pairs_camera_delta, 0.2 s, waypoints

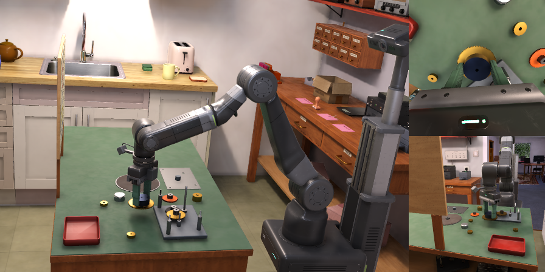R -201 199 1653, -9 94 32, 43 -25 87, 52. Base. Camera 798, 10 -94 -32

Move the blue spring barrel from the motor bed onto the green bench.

position x=-39 y=+23 z=+31 rotation rx=+0.0 ry=+0.1 rz=+0.2 grip=-14 | base forward=+0 left=+0 turn_left=+0.0
